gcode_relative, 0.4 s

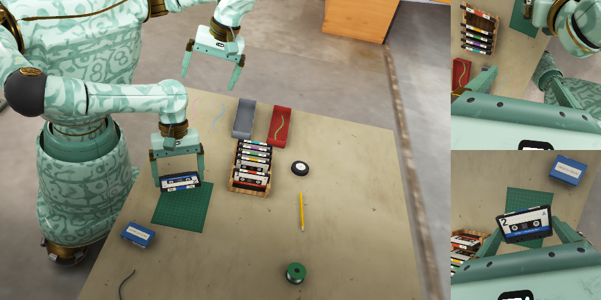R 598 -18 85, 32 -8 -94, -48 -87 -9, 99. L 510 128 278, -10 -16 -98, -68 -71 18, 110. Camera 1150 -480 854, -49 55 -67, 66 74 12

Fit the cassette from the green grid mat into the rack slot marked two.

T1 G91 G1 X-11.8 Y-4.2 Z22.1 A-5.3 B-12.9 C6.6 S91.0
T2 G91 G1 X19.1 Y-37.0 Z-2.3 A-2.6 B0.2 C-10.7 S110.0
